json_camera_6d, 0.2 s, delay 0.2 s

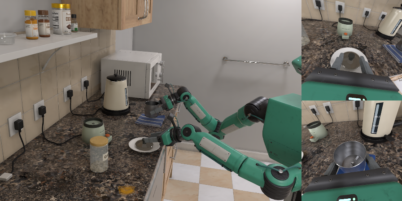R 4 54 1645, -90 43 4, -12 -33 94, 79. L -2 172 1312, -83 16 53, 48 -27 84, 52. Camera 649, 5 -95 -32
{"right": {"position": [0.004, 0.054, 1.645], "rotation": [-0.412, -0.841, -0.349, -0.119, -0.330, 0.936], "gripper": 0.079}, "left": {"position": [-0.002, 0.172, 1.312], "rotation": [-0.278, -0.949, -0.148, 0.475, -0.270, 0.837], "gripper": 0.052}}

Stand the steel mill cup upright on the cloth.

{"right": {"position": [0.002, 0.081, 1.654], "rotation": [-0.413, -0.842, -0.349, -0.119, -0.330, 0.936], "gripper": 0.069}, "left": {"position": [0.042, 0.120, 1.270], "rotation": [-0.277, -0.949, -0.148, 0.476, -0.269, 0.837], "gripper": 0.052}}
